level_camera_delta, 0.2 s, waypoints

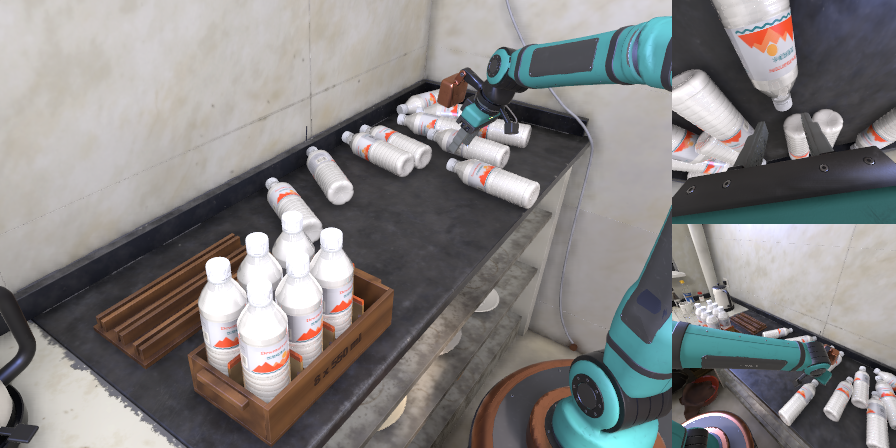R 307 581 1233, -31 90 29, -69 0 -72, 47. Camera 676, 0 55 83, 100 -1 0

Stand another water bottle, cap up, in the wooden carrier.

R494537504501500501500
